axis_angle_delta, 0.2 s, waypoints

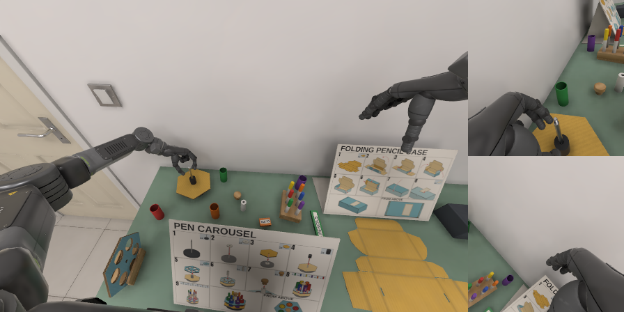R 405 -300 459, 0 0 -100, 97 26 0, 96, tips 15 -12 123, 21 106 124, 4 106 125, -13 107 122, -28 104 102. L 524 248 115, -28 -30 -91, -71 70 -1, 37, tips 15 -21 125, 24 -73 126, 6 -72 125, -10 -40 66, -22 -40 59. Base. Head 5 46. Camera 72 7 689, 69 6 -72, 9 -100 0

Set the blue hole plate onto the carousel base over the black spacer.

right position: 0.0 0.0 0.0; thumb: 0.0 0.0 0.0; ring: 0.0 0.0 0.0
left position: -0.7 0.6 6.3; rotation: 0.06 -0.46 -0.88 1.4; gripper: 3.7; thumb: 0.0 0.1 0.0; index: 0.0 0.0 0.0; middle: 0.0 0.0 0.0; ring: 0.0 0.0 0.0; little: 0.1 0.1 0.1
base: 0.0 0.0 0.0
head: 0.0 -0.1
